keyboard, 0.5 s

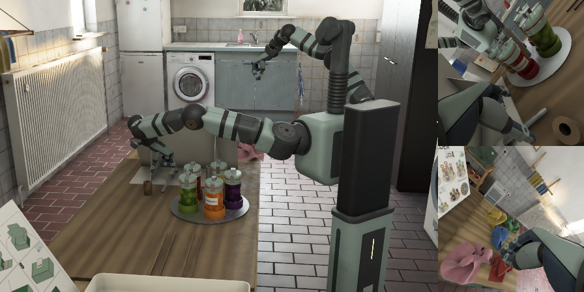R 174 345 2017, 0 100 0, -89 0 45, 0, tips 13 35 104, 20 42 105, 5 42 106, -8 35 51. L -204 625 1610, 0 100 1, -100 0 3, 54, tips 13 6 104, 13 -84 105, 5 -37 62, -8 -34 55. Base. Camera 720, 0 31 95, 100 0 0

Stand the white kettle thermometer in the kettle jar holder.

L> a7 f29 w5 e5
